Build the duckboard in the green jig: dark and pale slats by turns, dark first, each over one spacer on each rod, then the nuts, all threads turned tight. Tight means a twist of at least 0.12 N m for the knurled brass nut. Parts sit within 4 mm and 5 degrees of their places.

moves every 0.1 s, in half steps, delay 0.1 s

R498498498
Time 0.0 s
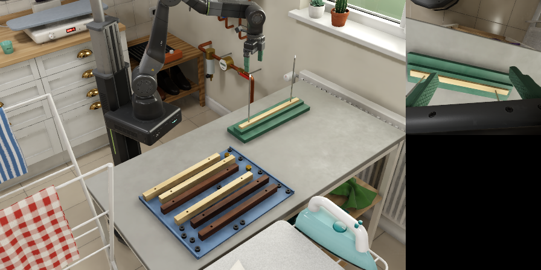C536 R544721690500600500555500583110e455635693

R498494498
R498482498e500484500
R498466500e500466500
R498454500e500456500
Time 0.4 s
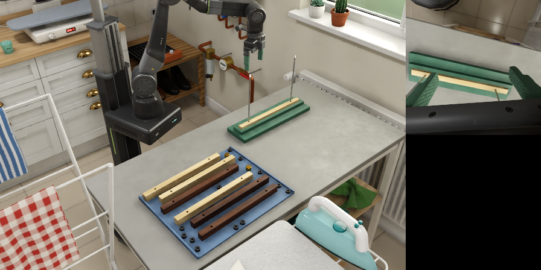C536 R544717690500600500555500583110e455631693

R496446499e496456501
R498450498e498458498
R498458498e500460500
R498460500e500460500
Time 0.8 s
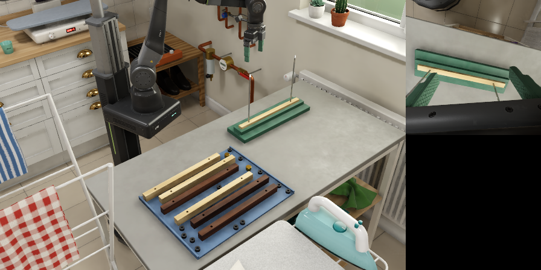C536 R544708690500600500555500583110e455624693

R498458498e500460500
R498458498e500460500
R498460498e500460500
R498468500e502460500
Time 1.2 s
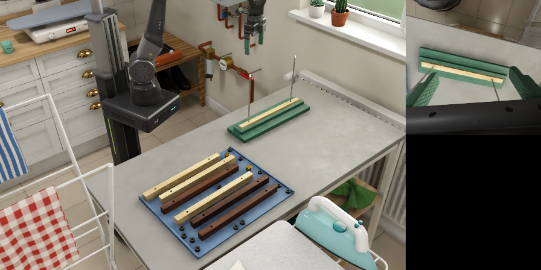C536 R544699690500600500555500583110e455615693

R498482500e504470501
hold
hold
hold
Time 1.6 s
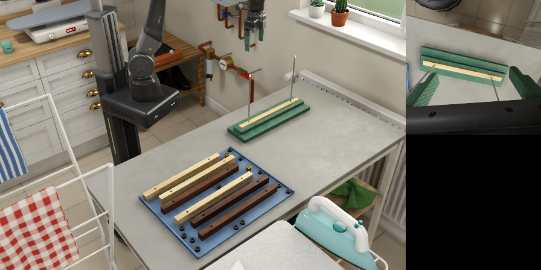C536 R544697690500600500555500583110e456609693

hold
hold
B503495500
B510483500
B519470500
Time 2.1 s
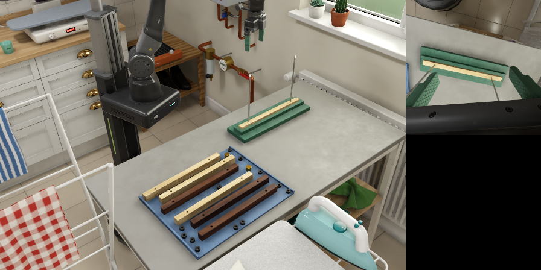C536 R544696690500600500555500583110e455610693

B524462500
B524461500
B520468500
B512480499
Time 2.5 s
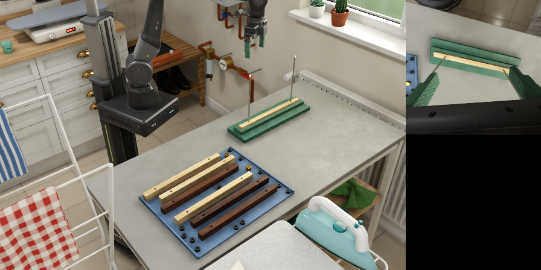C536 R543696671500600500556500583110e455609675

hold
hold
hold
hold
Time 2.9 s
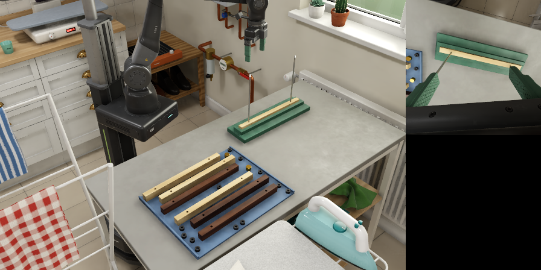C536 R543696666500600500556500583110e454609670

hold
hold
hold
R498494486500498500460
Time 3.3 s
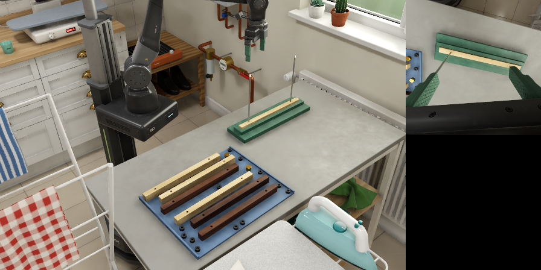C536 R543696666500600500556500583110e455610670

R499492470502496502460
R498490442505490505460
R497492417506486509500
R498500401506482513460
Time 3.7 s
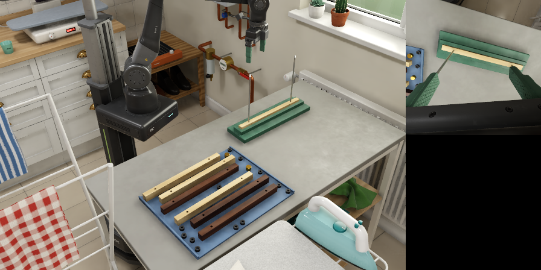C536 R543695659498600502552500585107e456610667

R500510396507476515460
R498524397507474517469
R496534399507472519500
R495542403506470519500
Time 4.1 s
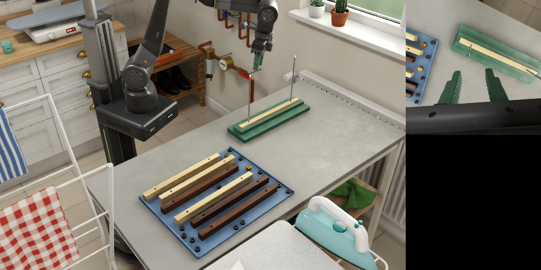C536 R543697638486599506538500593036e465614659

R496546409504470520500
R495550416502470520500
R494552420502470520500
R494556422502470522500
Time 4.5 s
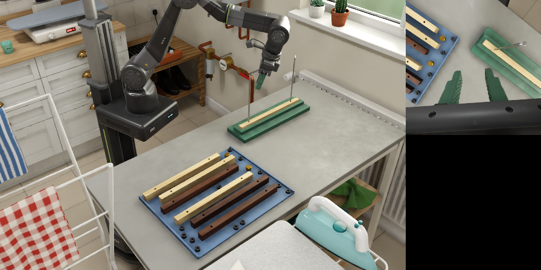C536 R543708618470595505516500599036e479623650

R494558422500470522500
R496562423498470521500
R496564423498470521500
R496570423496470521500
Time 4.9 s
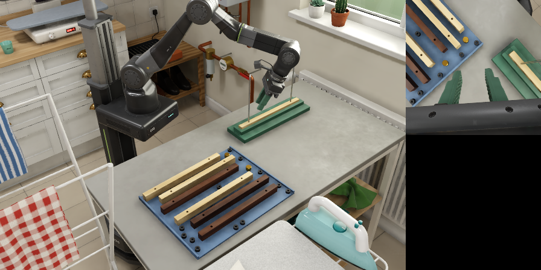C536 R542720601455589498493499600036e491636642

R496574423495472519500
R496574423493472518500
R498576423493474516500
R499578425492476514500
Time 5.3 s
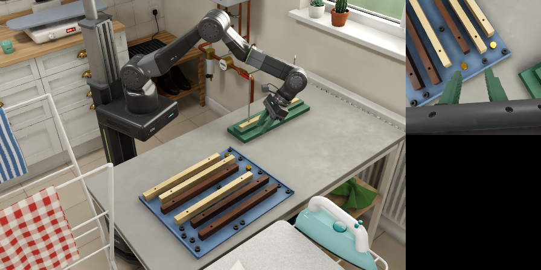C536 R542736584444581484472499596036e501651635

R500578433494480511500
R499574451495486507500
R499566470497492505500
R500548488
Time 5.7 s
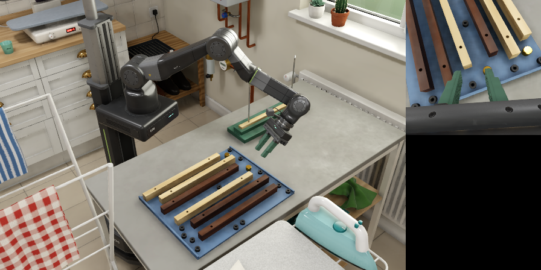C536 R542753570439575473459499591036e508666628

R499530496
R498512500
hold
hold
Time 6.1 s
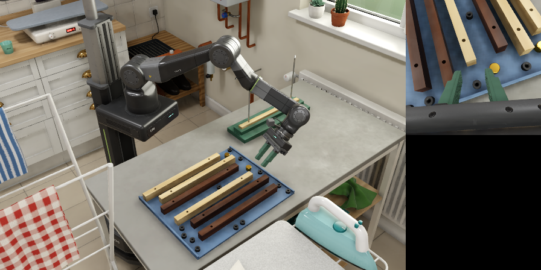C536 R542761568439574472458500591036e510671627

hold
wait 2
R496496501
hold
hold
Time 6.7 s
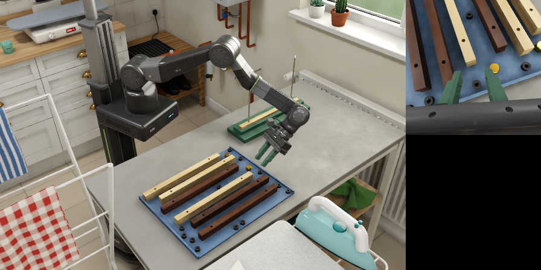C536 R542760568439574472458500591036e510671627

hold
R496514503500500500491
R495526505
R497528505
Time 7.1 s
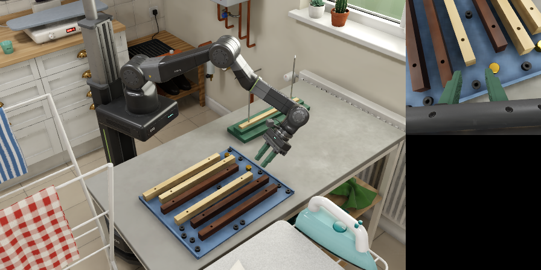C536 R541763568439574472458500591036e510671627

R498522502
R498514502
hold
hold
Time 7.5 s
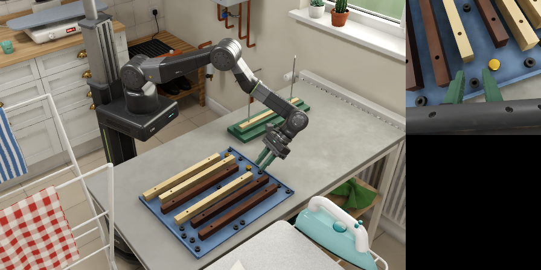C536 R541767569439574472458500591027e511674627

hold
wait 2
R498510498
R498522498
R498530500
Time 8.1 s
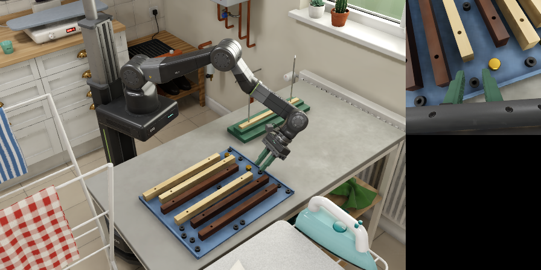C536 R541768569439574472458500591027e511675627

R498526500500500498473
R496518501
R498508500
R498502500
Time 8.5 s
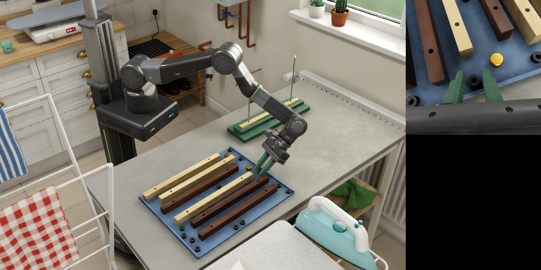C536 R541773569440575472458500591027e512678626

hold
hold
hold
hold
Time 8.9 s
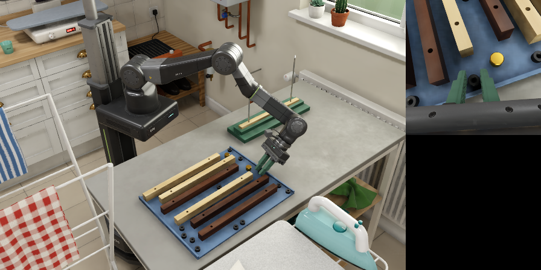C536 R541774569440575472458500591017e512678626

hold
hold
R498486500
R498468502
R497440509500498500500
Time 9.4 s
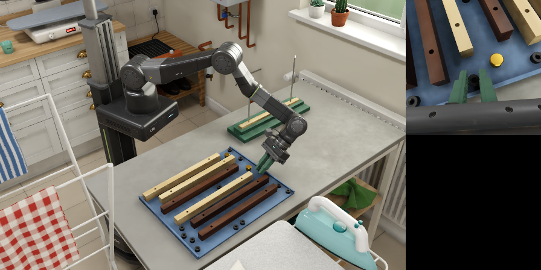C536 R541771569440575472458500591017e512676626

R495420517500492500500
R492408534500480500500
R491410550500468500500
R489412563500460500500
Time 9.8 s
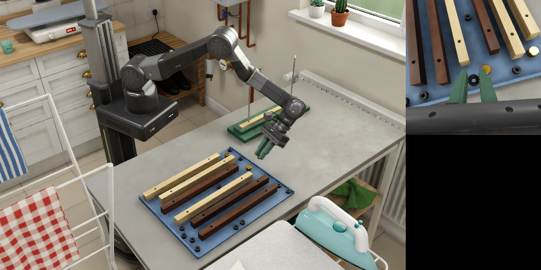C536 R540755574443575465448500586017e508664631

R489414565500454502500
R490416567500450502500
R492420568500446500500
R492420570500444500500
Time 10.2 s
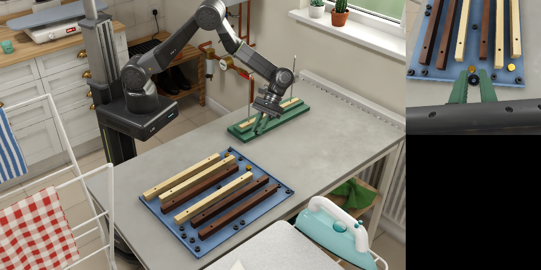C536 R539737588459574448422500562017e497641645

R492422570500442500500
R493424574500440500500
R491424577500440500500
R492426581500442500500
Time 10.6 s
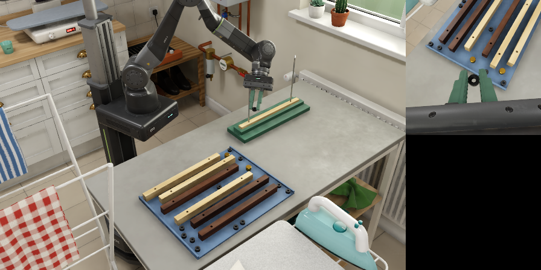C536 R538720604485574435402500522017e479623658

R493430583502444500500
R491436587502446500500
R488440590500450500500
R488448592500456500500
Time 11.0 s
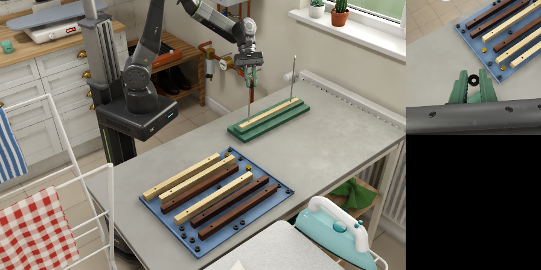C536 R536706623513574434402500480017e457610666

R488456592502462500500
R490472579502472500500
R491486561502482500500
R494504536500492500500
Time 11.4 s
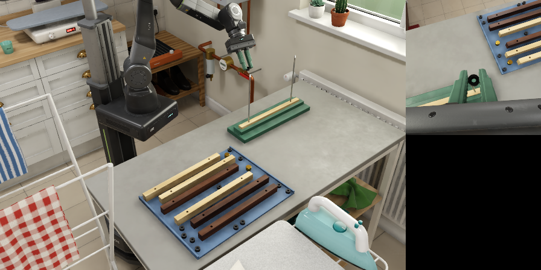C536 R534698641530574440410500456017e441605669

R497514515
R499512504
hold
hold
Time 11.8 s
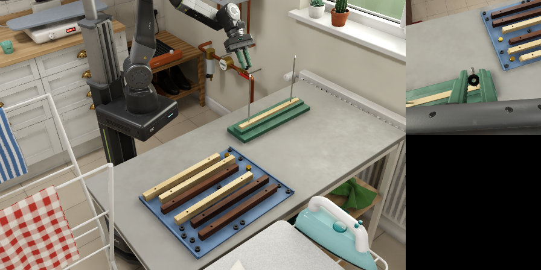C536 R534700645531574440411500454017e441605671

hold
hold
hold
R499500496
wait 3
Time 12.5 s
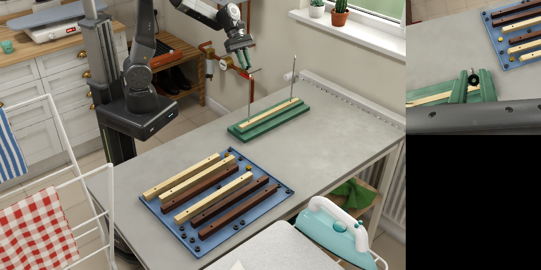C536 R534700645531574440411500454017e441605671

R506502489
R512506477
R513508473
R510508478500498500500
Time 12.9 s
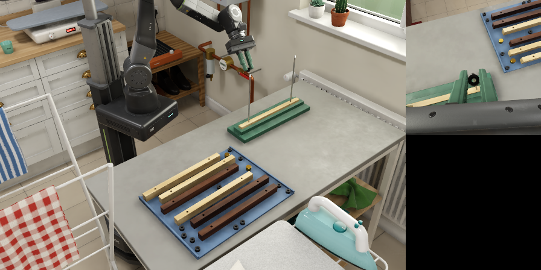C536 R535701642531574440411500454017e442606670

R506508487
R501512494
R498520498
R498532500
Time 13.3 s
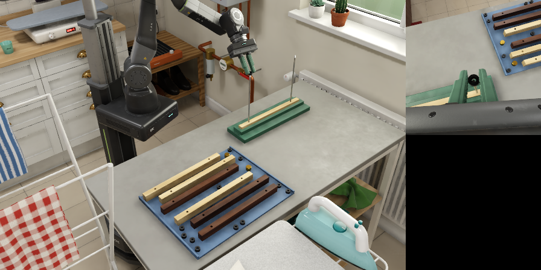C536 R537703639531574441411500454017e445606670

R498558500
R498582500
R500598500
R500602498
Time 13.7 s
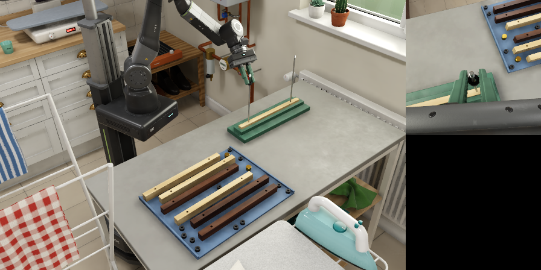C536 R537717640531574440411500454016e453609671

R498604498
R496604501
R498604500
R498602498
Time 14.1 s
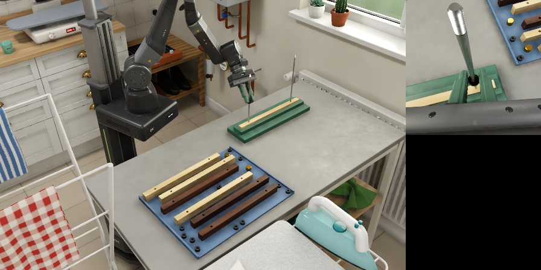C536 R537740640531574440411500454017e471617672

R498592498502500500500
R498578500
R498554500
R496532501500500500510
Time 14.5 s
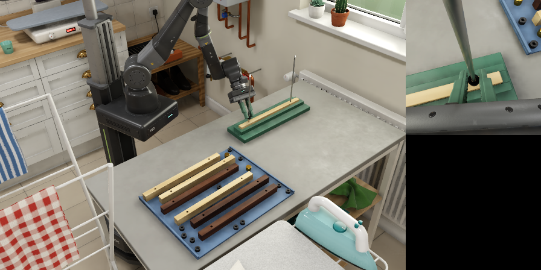C536 R537759640531574440411500454017e487629671

R496514499
R498506498
hold
hold
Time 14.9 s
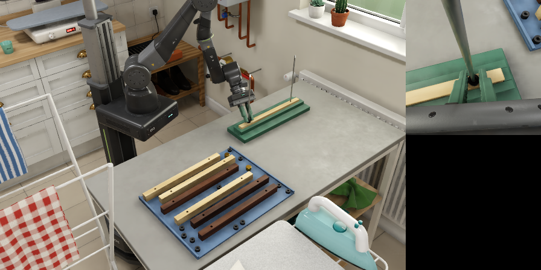C536 R537763639531574440411500454027e491633671

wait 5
R496498501
hold
hold
hold
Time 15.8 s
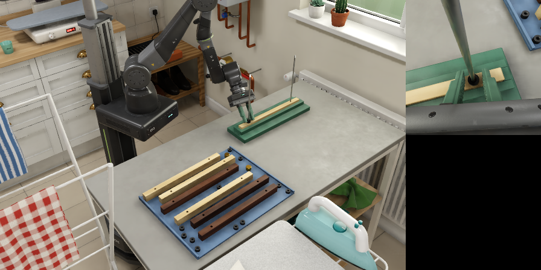C536 R537763640531574440411500454027e491633671

R492494512
R486486525
R476474539
R469462542500502500500
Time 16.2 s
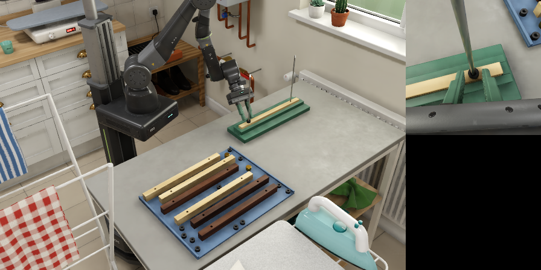C536 R535761643531574440411500454027e490632673

R466440528500506500500
R470418505500512500500
R473402487500514500500
R474396478500516500500
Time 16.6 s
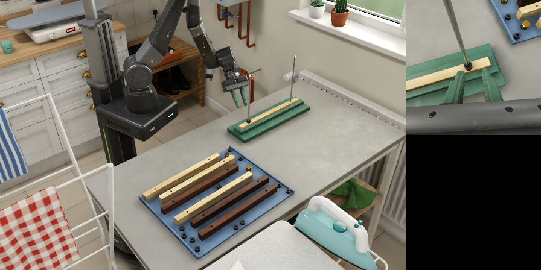C536 R529746648527574439409500459027e477622679

R478396467500520500500
R482402456500522500500
R489410439500522500500
R494418424498522500500
